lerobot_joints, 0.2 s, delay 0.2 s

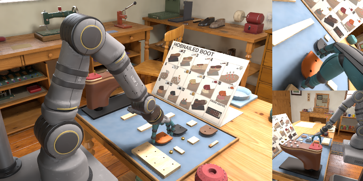R joints 4 14 1 136 -11 -6 9, 448 -1 30, 0 0 -100, 100 0 0, 74, tips 13 -4 104, 18 83 105, 3 83 106. Torso joints 501. Base. Camera -140 -553 609, 58 69 -43, 76 -64 -1
{"j1.pos": 3.6, "j2.pos": 13.7, "j3.pos": 0.8, "j4.pos": 135.7, "j5.pos": -11.1, "j6.pos": -6.4, "j7.pos": 8.7, "grip.pos": 92, "thumb_x.pos": 13.0, "thumb_y.pos": -4.2, "thumb_z.pos": 104.4, "index_x.pos": 17.6, "index_y.pos": 82.5, "index_z.pos": 105.2, "middle_x.pos": 3.3, "middle_y.pos": 82.8, "middle_z.pos": 105.5, "t1.pos": 500.9, "forward.pos": 0.0, "left.pos": 0.0, "turn_left.pos": 0.0}

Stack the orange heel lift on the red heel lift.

{"j1.pos": 2.9, "j2.pos": 14.6, "j3.pos": 0.2, "j4.pos": 135.6, "j5.pos": -10.7, "j6.pos": -7.3, "j7.pos": 8.4, "grip.pos": 82, "thumb_x.pos": 13.0, "thumb_y.pos": 1.8, "thumb_z.pos": 104.4, "index_x.pos": 17.6, "index_y.pos": 77.5, "index_z.pos": 105.2, "middle_x.pos": 3.3, "middle_y.pos": 78.8, "middle_z.pos": 105.5, "t1.pos": 500.9, "forward.pos": 0.1, "left.pos": -0.1, "turn_left.pos": 0.0}
